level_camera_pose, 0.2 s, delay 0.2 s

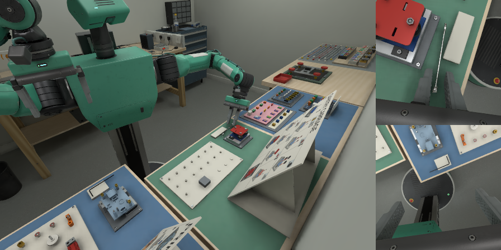R -328 215 419, 0 100 0, -85 0 -52, 110. L 187 527 757, -29 87 -40, -82 0 58, 19. Camera 556, -3 58 82, 100 5 0
R418554355500600500415500448110 L547632439471587460418500558019

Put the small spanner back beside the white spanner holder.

L546634439471587460419500558019
